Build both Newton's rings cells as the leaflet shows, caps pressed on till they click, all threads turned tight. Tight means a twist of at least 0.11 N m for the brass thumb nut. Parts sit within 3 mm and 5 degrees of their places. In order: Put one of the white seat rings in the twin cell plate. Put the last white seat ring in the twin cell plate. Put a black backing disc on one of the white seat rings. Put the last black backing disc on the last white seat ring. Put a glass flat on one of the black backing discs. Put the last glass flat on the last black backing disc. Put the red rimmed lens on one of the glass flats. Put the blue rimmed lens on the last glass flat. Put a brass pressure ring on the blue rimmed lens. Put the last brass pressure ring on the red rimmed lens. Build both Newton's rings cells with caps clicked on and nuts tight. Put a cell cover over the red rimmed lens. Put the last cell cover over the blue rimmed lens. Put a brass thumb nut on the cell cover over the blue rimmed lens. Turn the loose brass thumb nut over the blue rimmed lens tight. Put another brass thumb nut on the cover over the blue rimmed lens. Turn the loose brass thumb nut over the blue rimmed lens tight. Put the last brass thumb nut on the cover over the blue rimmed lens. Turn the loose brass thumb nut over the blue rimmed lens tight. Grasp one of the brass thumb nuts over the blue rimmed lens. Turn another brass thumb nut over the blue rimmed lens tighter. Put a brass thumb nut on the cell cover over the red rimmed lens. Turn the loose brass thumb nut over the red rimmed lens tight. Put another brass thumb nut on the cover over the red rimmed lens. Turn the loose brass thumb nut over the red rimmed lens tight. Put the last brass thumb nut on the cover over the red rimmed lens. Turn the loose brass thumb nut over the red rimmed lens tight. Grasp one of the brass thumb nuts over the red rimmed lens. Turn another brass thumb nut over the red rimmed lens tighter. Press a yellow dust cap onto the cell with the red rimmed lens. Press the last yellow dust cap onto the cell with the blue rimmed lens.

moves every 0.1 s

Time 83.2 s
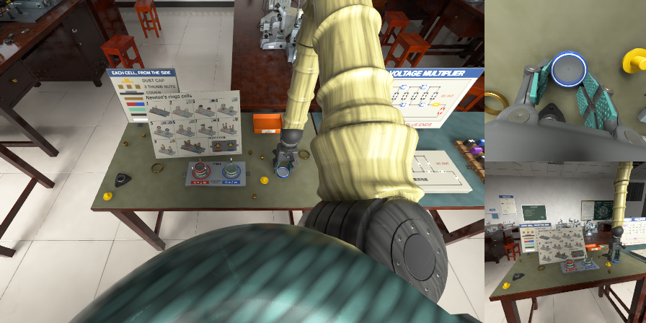C554 R549703396500600500400500500055e548525394 E462554

R500492500
R497485500
R485479500
R471477500
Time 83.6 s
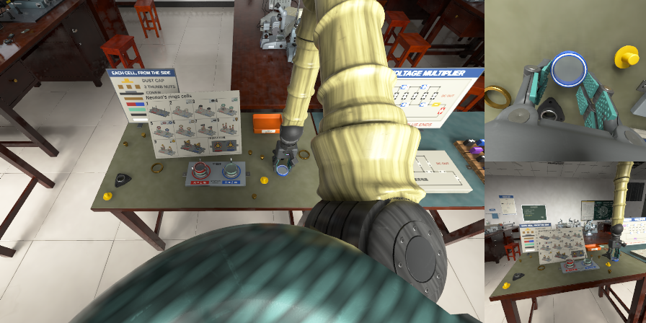C554 R546697397500600500400500500055e545519392 E462554

R460479499
R455482500
R453483500
R454484500
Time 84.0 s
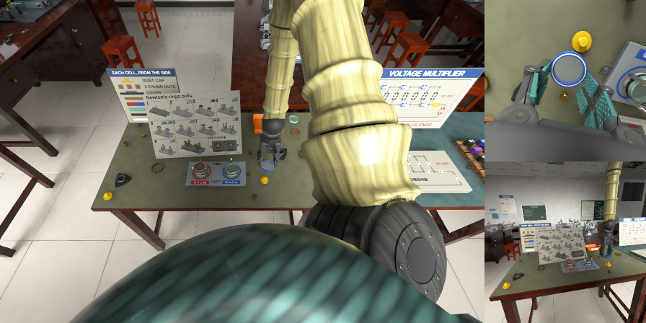C554 R527689397500600500400500500055e527511388 E462554

R454484500
R453483500
R453483499
R453484500
